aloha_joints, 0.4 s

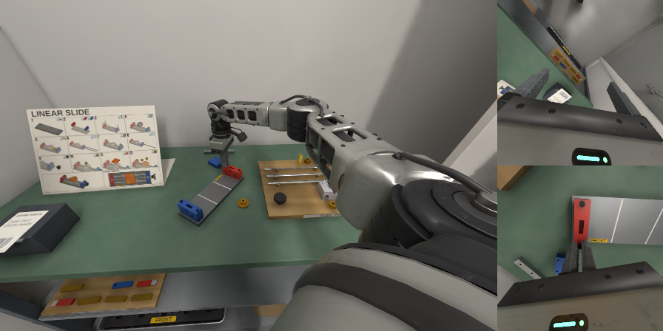R joints 90 42 -98 56 -86 83 161, 566 -360 63, 0 0 -100, -53 84 0, 8. L joints -35 134 52 96 125 -94 38, 420 262 301, 0 0 -100, 0 100 0, 110. Torso joints 435. Base. Head -43 36. Camera 104 -60 443, 59 -55 -59, -68 -73 0
[-0.608, 2.337, 0.913, 1.668, 2.188, -1.634, 0.666, 1.00, 1.566, 0.737, -1.710, 0.977, -1.492, 1.455, 2.813, 0.07, 0.435, 0.000, 0.000, 0.000, -0.749, 0.628]

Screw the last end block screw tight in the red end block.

[-0.608, 2.337, 0.913, 1.668, 2.188, -1.634, 0.666, 1.00, 1.565, 0.738, -1.707, 0.979, -1.492, 1.454, 2.762, 0.20, 0.435, 0.000, 0.000, 0.000, -0.749, 0.628]
